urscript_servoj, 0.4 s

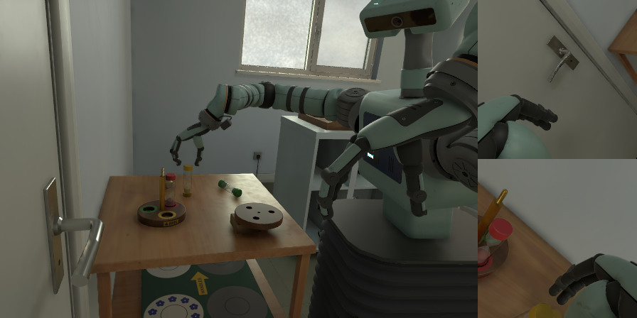R joints 85 60 -66 107 84 -92 98, 571 -155 104, 0 -1 -100, 100 -2 0, 36, tips 13 15 105, 18 64 106, 4 64 105. L joints -25 87 69 122 127 -105 58, 355 434 253, 0 0 -100, -100 0 0, 81, tips 13 10 103, 18 -89 104, 3 -90 105. Torso joints 208. Base. Camera 526 727 384, -10 -95 -29, -99 9 8
servoj([1.4793, 1.0405, -1.1557, 1.8696, 1.4588, -1.6070, 1.7027]) # right
rq_move(140) # right
set_thumb([0.013, 0.015, 0.105]) # right
set_index([0.018, 0.064, 0.106]) # right
set_middle([0.004, 0.064, 0.105]) # right
servoj([-0.4342, 1.5155, 1.2072, 2.1302, 2.2157, -1.8282, 1.0141]) # left
rq_move(0) # left
set_thumb([0.013, 0.010, 0.103]) # left
set_index([0.018, -0.089, 0.104]) # left
set_middle([0.003, -0.090, 0.105]) # left
set_torso([0.208])
set_base([0.000, 0.000, 0.0000])

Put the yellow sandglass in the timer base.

servoj([1.4523, 1.0316, -1.1638, 1.8713, 1.4193, -1.5876, 1.7076]) # right
rq_move(182) # right
set_thumb([0.013, 0.022, 0.105]) # right
set_index([0.018, 0.056, 0.106]) # right
set_middle([0.004, 0.057, 0.105]) # right
set_base([0.000, 0.000, 0.0002])
